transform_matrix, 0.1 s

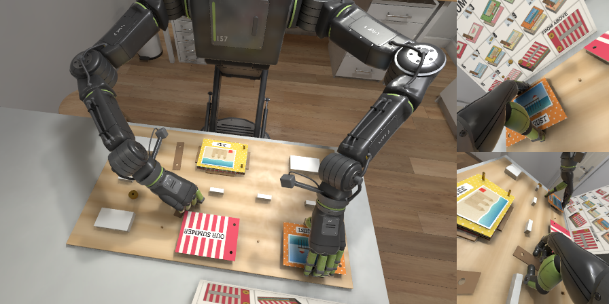R 554 -82 7, -1 0 -100, 22 98 -1, 10, tips 17 29 107, 18 64 108, 6 44 69, -10 40 61, -21 39 55. L 631 250 28, -2 -1 -100, -100 -4 2, 96, tips 10 2 125, 22 -116 120, 5 -113 125, -14 -116 119, -28 -112 96. Base. Camera 777 59 636, -54 -6 -84, -14 99 2
right matrix: -0.976 0.218 -0.007 0.554 0.218 0.976 -0.004 -0.082 0.006 -0.005 -1.000 0.007; gripper: 0.010; thumb: 0.017 0.029 0.107; index: 0.018 0.064 0.108; middle: 0.006 0.044 0.069; ring: -0.010 0.040 0.061; little: -0.021 0.039 0.055
left matrix: 0.043 -0.999 -0.017 0.631 -0.999 -0.043 -0.009 0.250 0.008 0.017 -1.000 0.028; gripper: 0.096; thumb: 0.010 0.002 0.125; index: 0.022 -0.116 0.120; middle: 0.005 -0.113 0.125; ring: -0.014 -0.116 0.119; little: -0.028 -0.112 0.096
base: 0.000 0.000 0.000

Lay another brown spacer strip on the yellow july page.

right matrix: -0.976 0.218 -0.007 0.554 0.218 0.976 -0.004 -0.082 0.006 -0.005 -1.000 0.006; gripper: 0.000; thumb: 0.018 0.035 0.103; index: 0.019 0.057 0.105; middle: 0.006 0.044 0.067; ring: -0.010 0.040 0.059; little: -0.021 0.039 0.053
left gripper: 0.086; thumb: 0.009 -0.007 0.126; index: 0.021 -0.112 0.122; middle: 0.005 -0.110 0.125; ring: -0.014 -0.114 0.119
